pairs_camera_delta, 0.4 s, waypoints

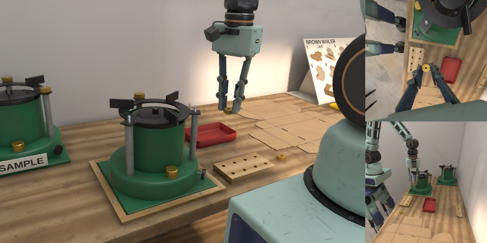R 115 -45 709, -4 92 39, -82 -26 51, 24. Base. Camera 398, 5 -92 -39

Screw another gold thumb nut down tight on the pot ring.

position x=-57 y=-30 z=-67 rotation rx=+1.7 ry=-35.3 rz=-14.3 grip=-13 | base forward=+0 left=+0 turn_left=+0.0
